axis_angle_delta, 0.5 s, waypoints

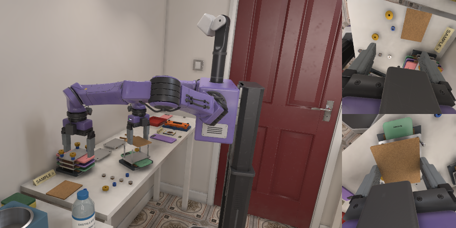R 394 112 124, 0 0 -100, 59 81 0, 86. L 548 390 167, 0 0 -100, 98 -19 0, 94. Base. Camera 123 1192 566, 11 -96 -27, -99 -13 6

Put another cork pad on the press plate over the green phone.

right position: 0.5 0.6 -4.8; rotation: -0.85 0.51 0.14 0.1; gripper: 8.1
left position: 0.0 0.1 0.0
base: 0.0 0.0 0.0
